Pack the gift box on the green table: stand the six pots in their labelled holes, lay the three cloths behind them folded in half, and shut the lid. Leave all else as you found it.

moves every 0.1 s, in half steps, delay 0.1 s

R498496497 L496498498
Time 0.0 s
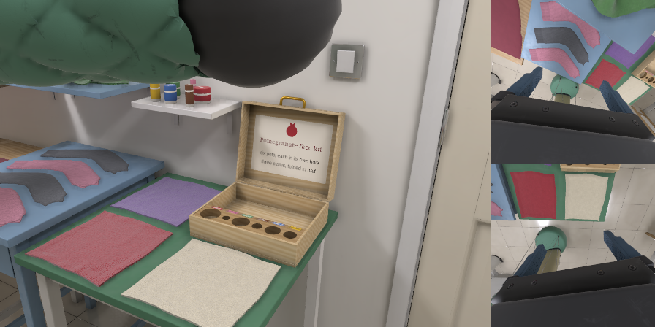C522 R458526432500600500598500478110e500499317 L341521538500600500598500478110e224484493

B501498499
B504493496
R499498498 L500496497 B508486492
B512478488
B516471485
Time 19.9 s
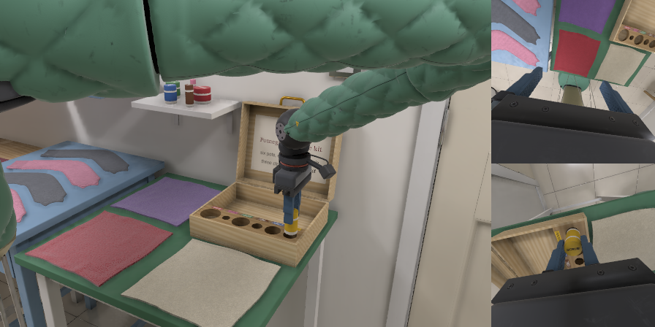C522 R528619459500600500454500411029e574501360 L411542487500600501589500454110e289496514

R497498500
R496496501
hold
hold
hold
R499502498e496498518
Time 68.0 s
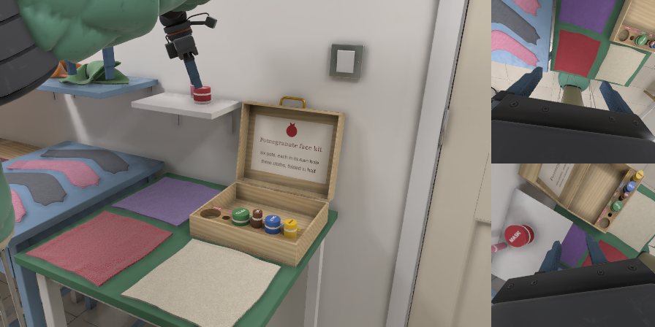C522 R468553522527596509529500404046e532464424 L411542487500600500589500454110e289495514

R496474534501468494496
R491484540502468493500
R484494548505468494500
R482500555506470495500
R480502556506470495497
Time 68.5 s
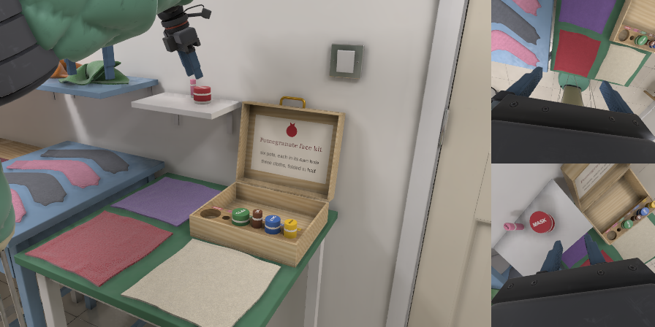C522 R465549534528594519556500417042e528464427 L411542487500600501589500454110e289495514

R480502556508468494500
R481504553508468494500e469518532
R481504553508468494500
R480502556508468494497
R480502556508468494500
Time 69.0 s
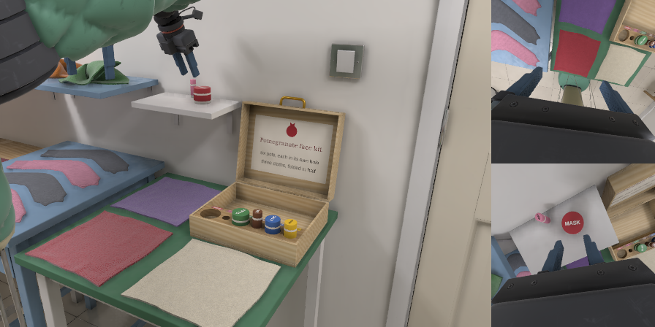C522 R460551548526591531576501435039e521466434 L411542487500600500589500454110e289494515

R481502558506470495500
R493508569505480496500
R507514578503488498500
R509512561
R506504534501498502500
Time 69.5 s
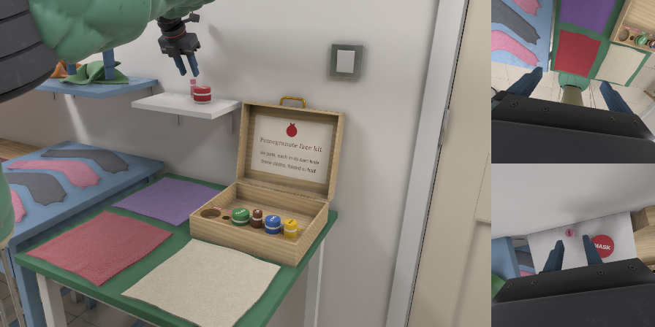C522 R458554569522589540588499453036e513473442 L411542487500600500589500454110e289494515

R504498512
hold
hold
hold
R502504499
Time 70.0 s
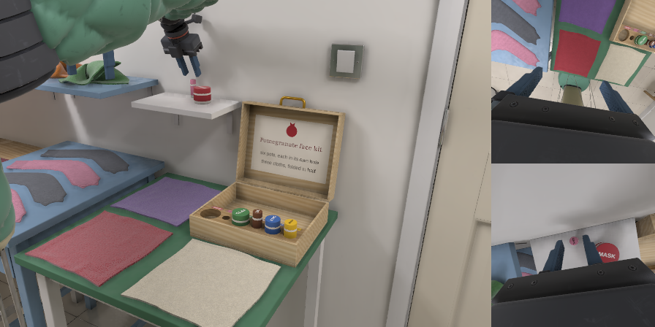C522 R458554572521589540589500454036e512475443 L411542487500600501589500454110e289494515

R502512499
R502520499
R502526496
R502528496
R502528496
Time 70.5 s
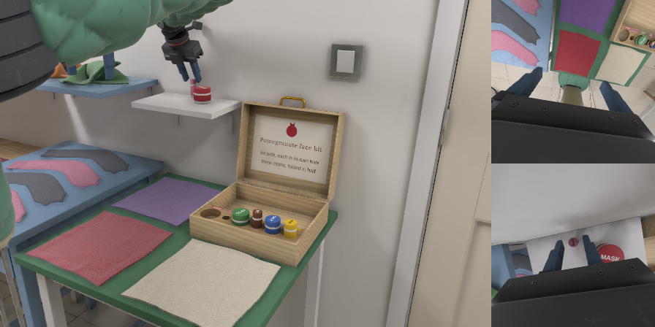C522 R459559572521589540589500454036e511478444 L411542487500600500589500454110e289494515

R500518497
R500508497
hold
hold
hold
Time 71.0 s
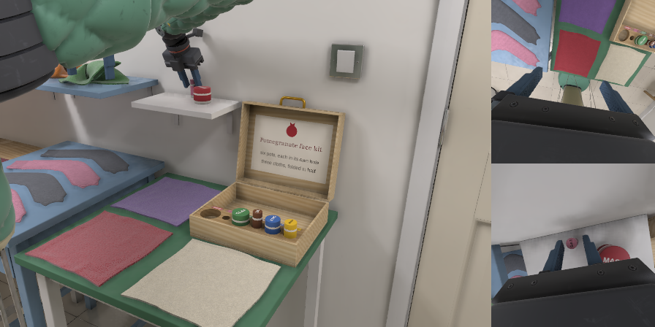C522 R459564573521589540589500454036e511480445 L411542487500600500589500454110e289494515

hold
hold
R501496494
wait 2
R502496496
hold
R502498496500500500493
hold
R500496497
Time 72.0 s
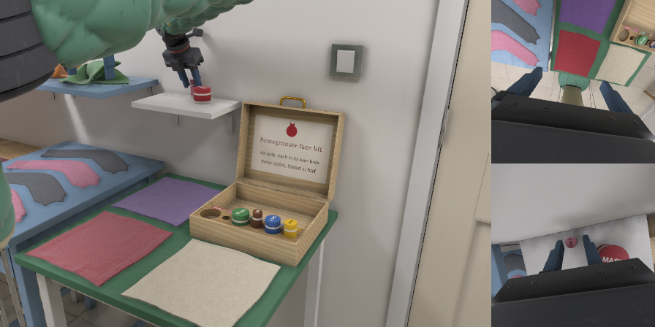C522 R459564572521589540589500454036e512480445 L411542487500600500589500454110e289494515

R500496497500500500493
hold
R499496496500500500493
hold
R502496496500500500493
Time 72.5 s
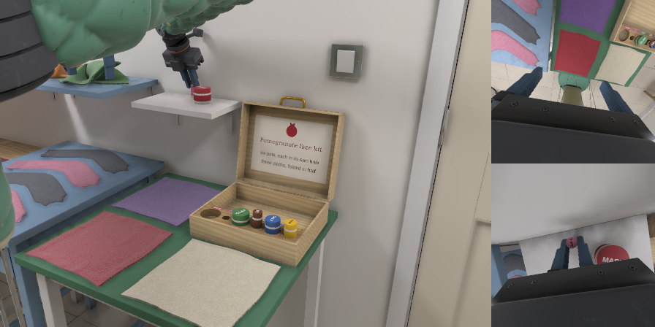C522 R459564572521589540589500454017e511480445 L411542487500600500589500454110e289494515

hold
hold
hold
hold
R497478492
R492458483
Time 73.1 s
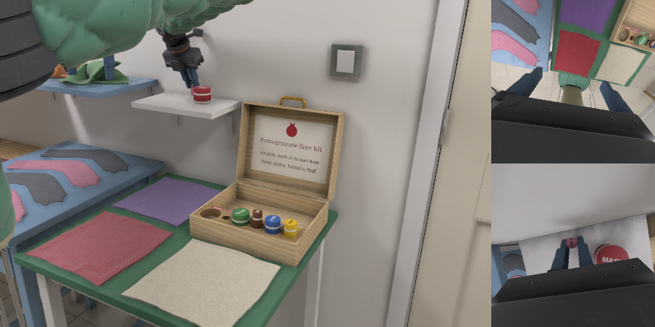C522 R459564572521589540589500454017e511480445 L411542487500600500589500454110e289494515

R486448460502506499500
R478448436500512500500
R473452422500516500500e501464489
R473462422500520500500e498468491
R486476433498526501500e495480496
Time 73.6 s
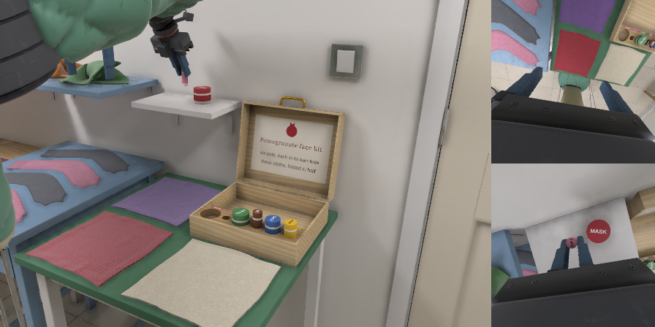C522 R453552558525589539584500446017e514470440 L411542487500600501589500454110e289494515

R502490448498530501500
R510498454498532501500
R514500456500532500500
R515500458500532500500
R515500458500532500500
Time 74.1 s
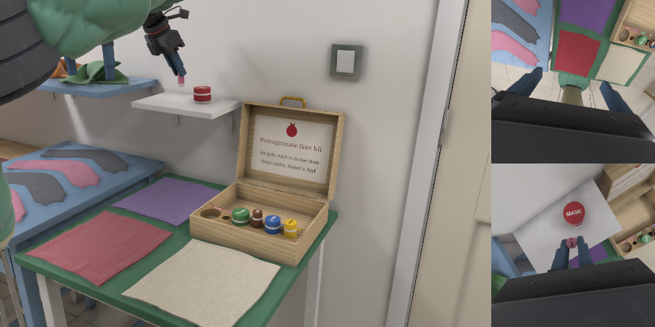C522 R454550545534589530566500425017e515463437 L411542487500600500589500454110e289495515

R511500456499532498500
R511498456499532498500
R512498457500532500500
R514500456500532500500
R514502456500532500500
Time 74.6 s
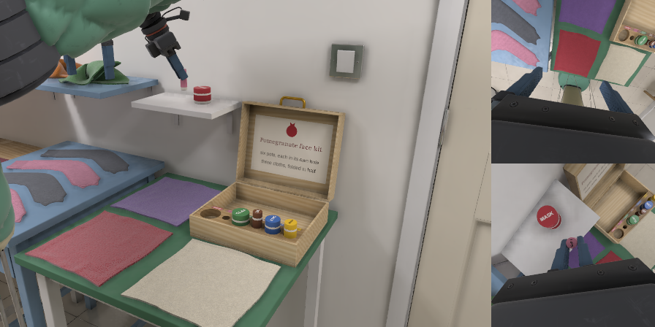C522 R457551534542589518540500408017e516462436 L411542487500600500589500454110e289495515

R512500457498532501500
R513502455498534501500
R513506455500534500500
R519516452500532500500
R522526450500532500500e510518500
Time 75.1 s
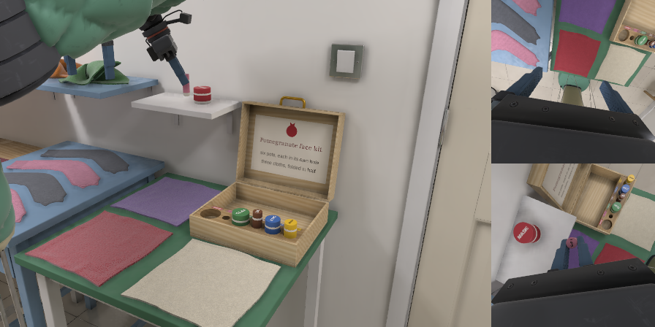C522 R461553523545589505510500401017e519461434 L411542487500600500589500454110e289495515

R523532449500532500500
R523532449500532500500
R522532450500532500500
R523532449500534500500
R522530450500532500500
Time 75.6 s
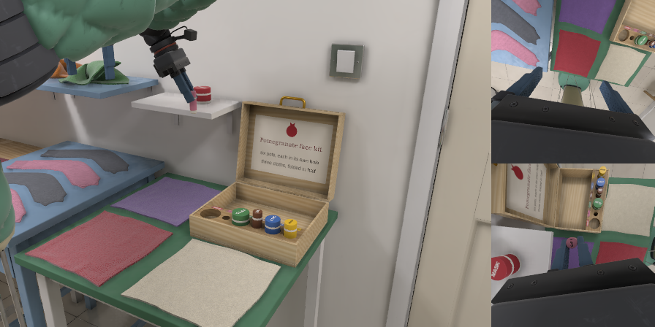C522 R467562510545589491480500402017e524465431 L411542487500600500589500454110e289495515

R522532450500532500500
R522534450498530501500
R525540450498526501500
R530554454500516500500e522536493
R532568457e521538494
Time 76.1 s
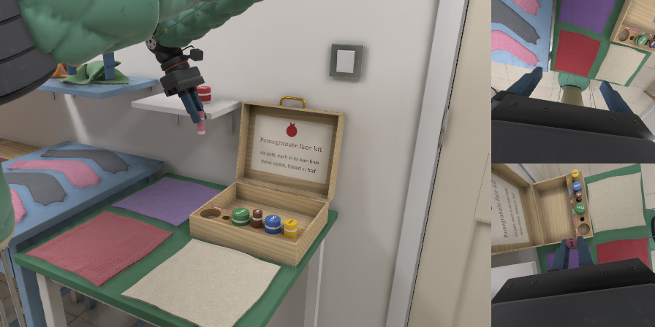C522 R473573497541589479455500411017e532471427 L411542487500600500589500454110e289495514

R535574460
R534576459
R535574460
R536576459
R534574459
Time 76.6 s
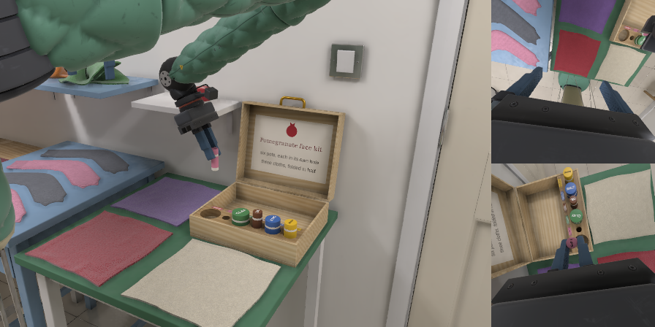C522 R482594487541589479454500411017e539481423 L411542487500600500589500454110e289494514

R532578460e514550495
R522582473e504552505
R512582486e494556515
R505564494
R502534496
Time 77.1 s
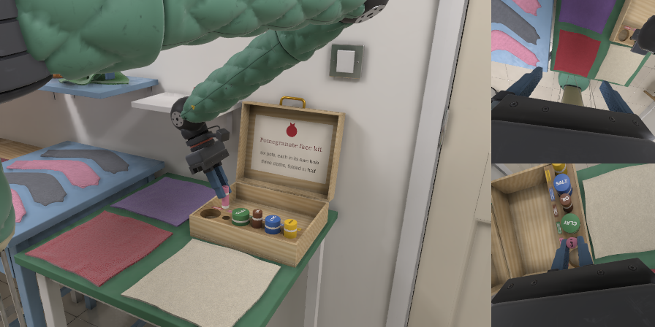C522 R488616480541589478454500411017e542493421 L411542487500600501589500454110e288495514

R502512496
R502502496
hold
hold
hold
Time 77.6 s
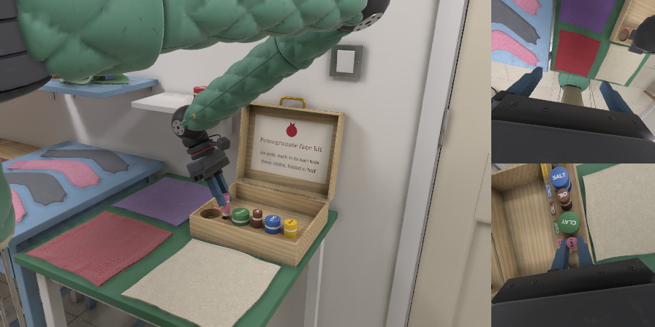C522 R489619480541589479454500411017e542496422 L411542487500600501589500454110e289494514

hold
hold
R499498498
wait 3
R502500499
R503506500
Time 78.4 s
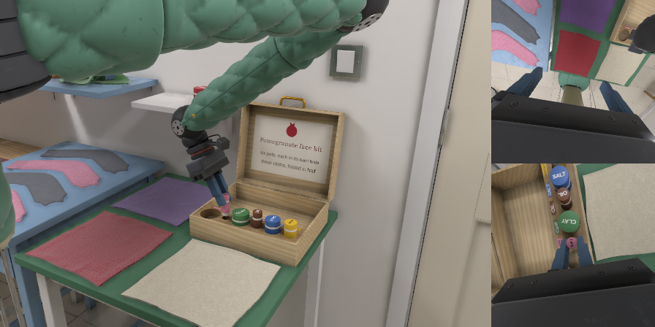C522 R488619480541589479454500411017e542496422 L411542487500600500589500454110e288494514

R503512500
R502514499
R500516497
R500516497
R500516497
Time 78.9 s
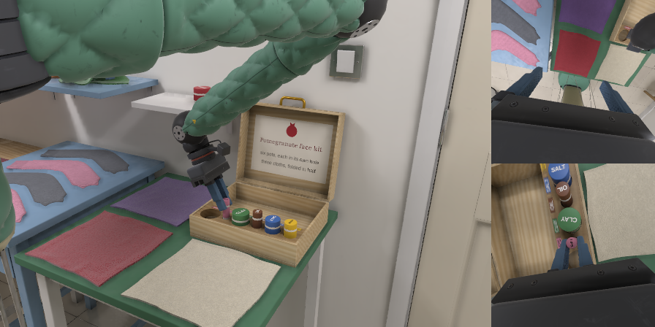C522 R489624480541589479454500411017e541499423 L411542487500600500589500454110e288494514

R502516496
R502512496
R500506497
hold
hold
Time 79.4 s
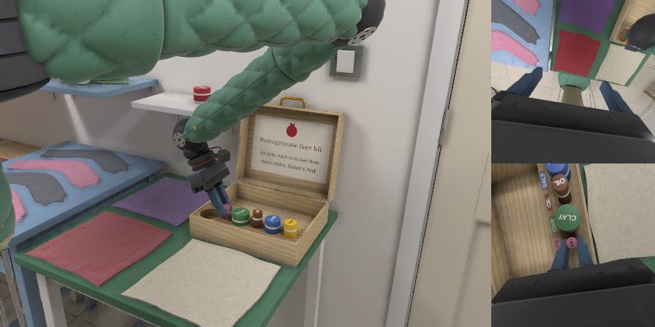C522 R489627480541589479454500411017e541501424 L411542487500600500589500454110e288494514

hold
R500498497500500500516
hold
hold
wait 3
R500478497
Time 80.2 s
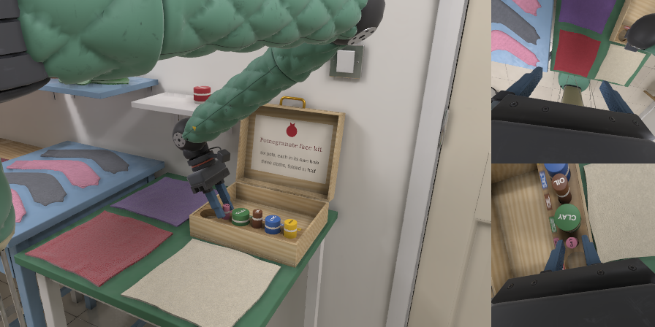C522 R489627480541589479454500411033e541501424 L411542487500600500589500454110e288494514

R500454497
R495430504
R487416510e496454501
R474414518
R465414527
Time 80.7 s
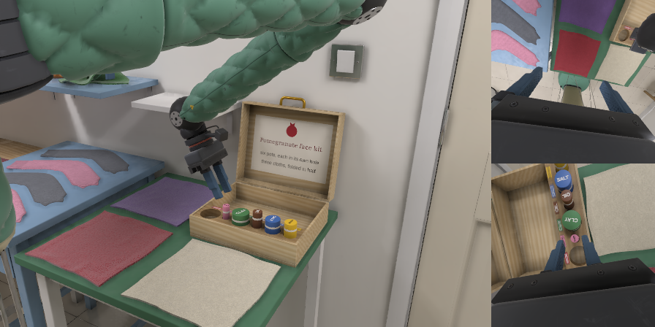C522 R487612482541589479454500411033e541493422 L411542487500600500589500454110e288495514

R462420529
R462418532
R462418529
R462416529e469462522
R464418528
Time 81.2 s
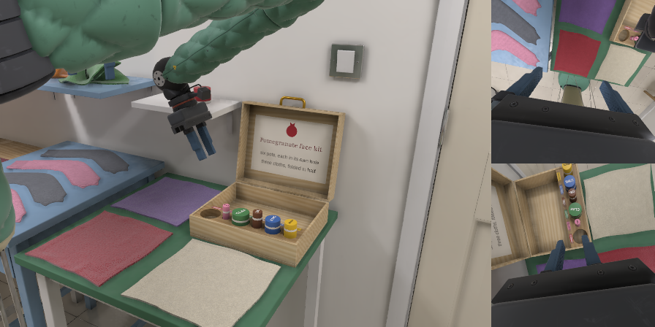C522 R476590491541589479454500411033e536482426 L411542487500600500589500454110e289495514

R461420528
R461418531
R465424530501498502504
R484444528501486504500
R501464527501474507509
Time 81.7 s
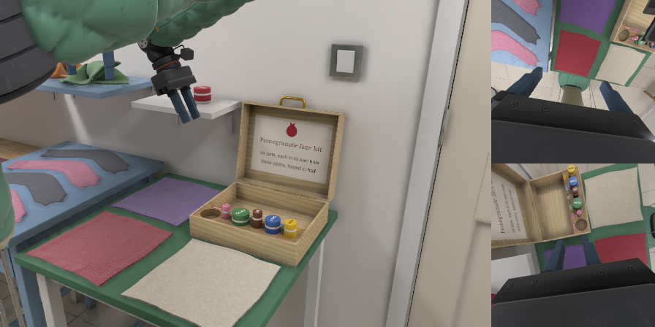C522 R466569500540589480456500410033e528471430 L411542487500600500589500454110e289495514

R508476527500470510500
R508476527500470510504
R506474528502470509500
R505474529502470509505e503500498
R506476528500468510500
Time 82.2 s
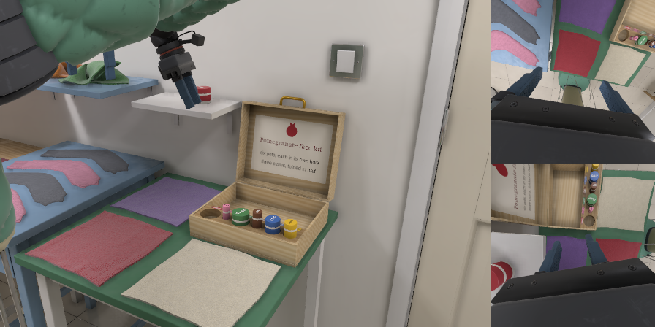C522 R468563508536593491483497402051e530469427 L411542487500600500589500454110e289494515

R505476526500468510504
R505474526500468510500
R506474528502470509505
R508476527502470509500
R505474526500470510504
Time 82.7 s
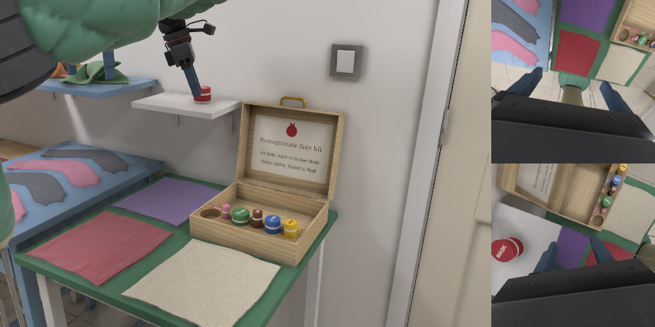C522 R469557517529596501512497401060e533468424 L411542487500600500589500454110e289494514

R504474525500470510500
R505476526502470509500
R503482530502468509500
R500488533499468508503
R498496537496468505500
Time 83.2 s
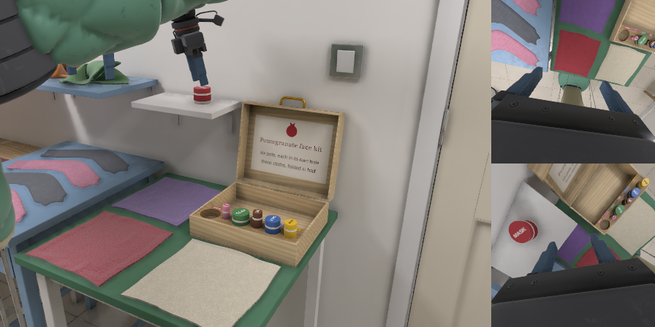C522 R470552525519598508541499409067e536470422 L411542487500600501589500454110e289494514

R495498539496468505500
R494500541498468504500e478526530
R495500539498470504500e475520530
R494500538498470504500e475528532
R497500538496468505503e476534531
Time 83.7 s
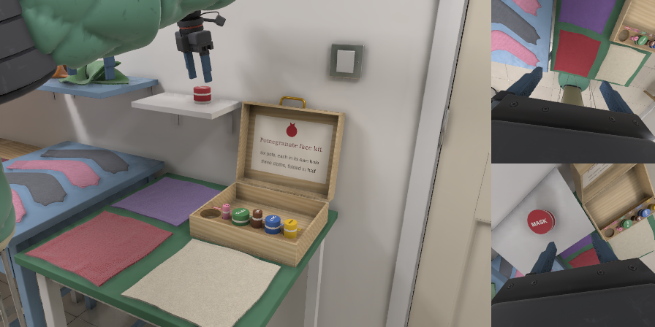C522 R469552535513599509563499423067e532474427 L411542487500600500589500454110e289494514

R497502538496468505500
R495502542498468504500
R495510549498470501500
R497516555498472501500
R497514545500478500500
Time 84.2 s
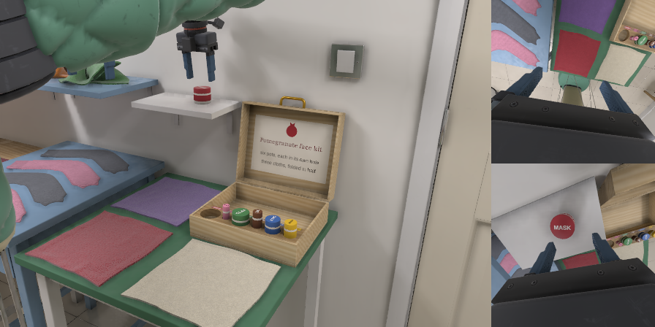C522 R467555549506599509585499447070e527480434 L411542487500600501589500454110e289494514

R501510527500488500500
R500502510
R502498499503498500500
hold
hold
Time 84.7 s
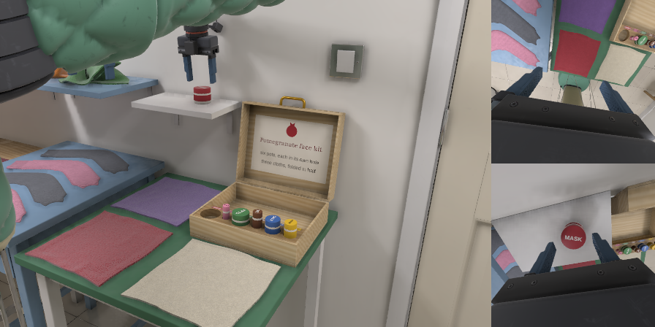C522 R467557555505599509589500454070e523484438 L411542487500600501589500454110e289494515

R500506497
R500518497
R500530497
R500536497
R502528496
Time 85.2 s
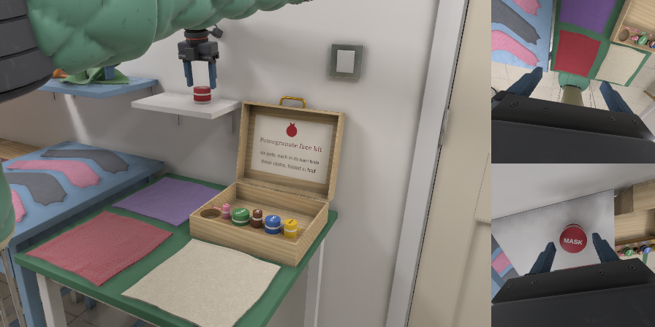C522 R467562555505599509589500454070e523486438 L411542487500600500589500454110e289494514

R502514496
R502504496
hold
hold
hold
hold
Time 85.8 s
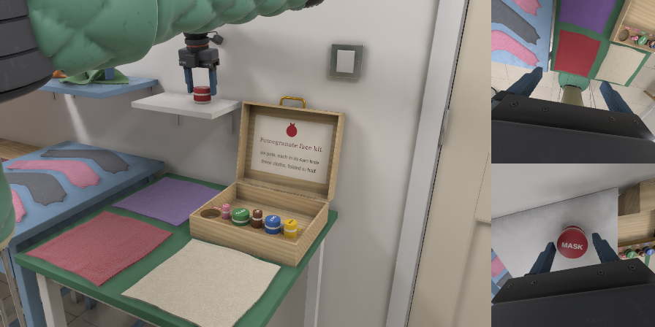C522 R467566555505599510589500454070e523488438 L411542487500600500589500454110e289494514

hold
R501496494
hold
hold
hold
R500496497500500500493
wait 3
